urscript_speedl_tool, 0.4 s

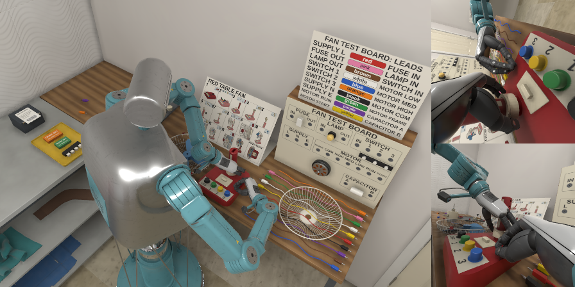R 121 1228 947, -59 66 47, 11 -51 86, 0, tips 15 41 124, 22 50 125, 4 50 124. L 102 1214 1035, 24 82 52, -90 0 43, 64, tips 15 -7 124, 22 -86 126, 4 -86 125. Base. Camera 1281, 2 71 70, 100 -2 0

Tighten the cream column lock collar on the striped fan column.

speedl(in_tool([0.000, 0.000, 0.000, 0.00, 0.00, 0.00]), a=5) # right
rq_move(255) # right
set_thumb([0.000, 0.000, 0.000]) # right
set_index([0.000, 0.000, 0.000]) # right
set_middle([0.000, 0.000, 0.000]) # right
speedl(in_tool([-0.001, -0.004, 0.001, -0.68, -0.01, -0.98]), a=5) # left
rq_move(90) # left
set_thumb([0.000, -0.004, 0.000]) # left
set_index([0.000, 0.003, 0.000]) # left
set_middle([0.000, 0.006, -0.001]) # left
set_base([0.000, 0.000, 0.000])
